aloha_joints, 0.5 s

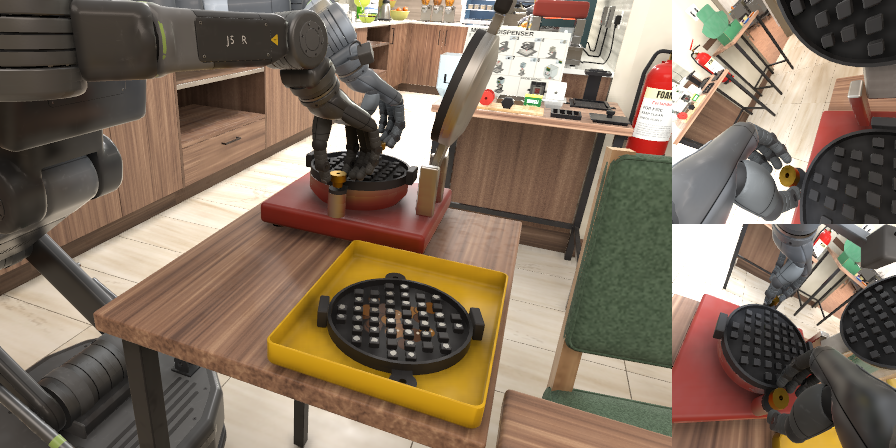R joints 103 19 -93 91 86 -52 12, 518 72 869, 0 -1 -100, 45 89 -1, 30, tips 15 24 125, 21 69 126, 4 70 125, -12 70 121, -28 72 109. L joints 109 52 -100 114 59 -96 106, 520 282 869, 1 0 -100, -70 -72 0, 30, tips 15 -24 124, 21 -69 125, 4 -69 125, -13 -70 122, -27 -72 109. Torso joints 184. Base. Camera 784 -612 1116, -33 85 -42, 92 38 5
[1.894, 0.915, -1.741, 1.990, 1.021, -1.677, 1.857, 0.32, 0.015, -0.024, 0.124, 0.021, -0.069, 0.125, 0.004, -0.069, 0.125, -0.013, -0.070, 0.122, -0.027, -0.072, 0.109, 1.789, 0.327, -1.614, 1.591, 1.504, -0.913, 0.203, 0.31, 0.015, 0.024, 0.125, 0.021, 0.069, 0.126, 0.004, 0.070, 0.125, -0.012, 0.070, 0.121, -0.028, 0.072, 0.109, 0.184, 0.000, 0.000, 0.000]

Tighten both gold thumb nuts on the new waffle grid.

[1.972, 0.708, -1.862, 1.756, 1.300, -1.902, 2.397, 0.25, 0.015, -0.024, 0.124, 0.020, -0.065, 0.126, 0.004, -0.061, 0.126, -0.013, -0.062, 0.122, -0.027, -0.065, 0.109, 1.621, 0.224, -1.357, 1.282, 1.838, -1.226, -0.738, 0.06, 0.016, 0.041, 0.121, 0.021, 0.057, 0.123, 0.004, 0.063, 0.124, -0.012, 0.060, 0.122, -0.028, 0.062, 0.109, 0.184, 0.000, 0.000, 0.000]
